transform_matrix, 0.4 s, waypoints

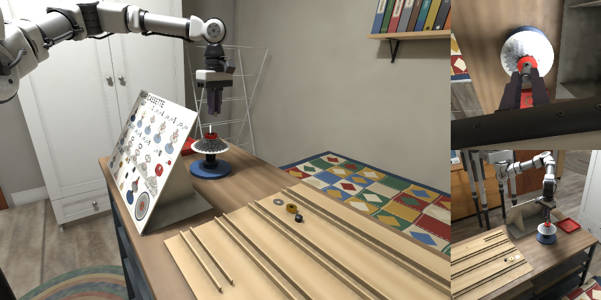R 748 44 221, 0 -1 -100, -99 -13 0, 16. Base. Camera 344 -548 377, 56 74 -38, 80 -60 3
matrix: 0.132 -0.991 -0.001 0.748 -0.991 -0.132 -0.007 0.044 0.007 0.002 -1.000 0.221; gripper: 0.016
base: 0.000 0.000 0.000

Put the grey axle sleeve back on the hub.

matrix: 0.132 -0.991 -0.002 0.747 -0.991 -0.132 -0.004 0.063 0.004 0.002 -1.000 0.199; gripper: 0.000
